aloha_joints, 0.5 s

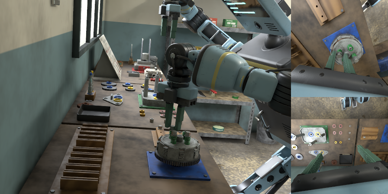R joints 169 49 -97 92 -58 115 -131, 458 -295 362, 0 0 -100, 0 100 0, 110. L joints 127 33 -81 86 92 -99 91, 583 176 124, 1 -2 -100, -60 80 -2, 24. Torso joints 288. Base. Camera 946 1064 434, -28 -93 -24, -96 27 8
[2.212, 0.572, -1.420, 1.507, 1.599, -1.724, 1.584, 0.22, 2.944, 0.855, -1.690, 1.613, -1.020, 2.000, -2.291, 1.00, 0.288, 0.000, 0.000, 0.000]

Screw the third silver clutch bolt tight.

[2.216, 0.572, -1.425, 1.512, 1.597, -1.721, 2.508, 0.00, 2.944, 0.854, -1.690, 1.614, -1.020, 2.000, -2.291, 1.00, 0.288, 0.000, 0.000, 0.000]
